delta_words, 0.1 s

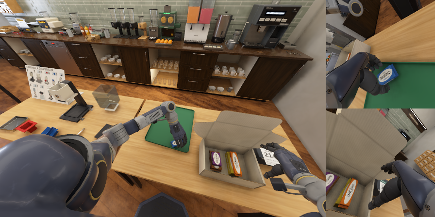R 428 477 165, 10 94 33, 29 -34 89, 96, tips 15 -12 123, 21 106 124, 4 106 125, -13 107 122, -28 104 102. L 87 640 343, 16 98 6, -35 0 94, 57, tips 15 -10 124, 21 -83 125, 4 -83 126, -12 -83 122, -27 -86 110. Base. Camera 680, 0 71 70, 100 0 0

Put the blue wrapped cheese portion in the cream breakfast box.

R right 0 L left 2 down 18 away 2 tipaway 0 open 1t500500500i500500500 B500500500
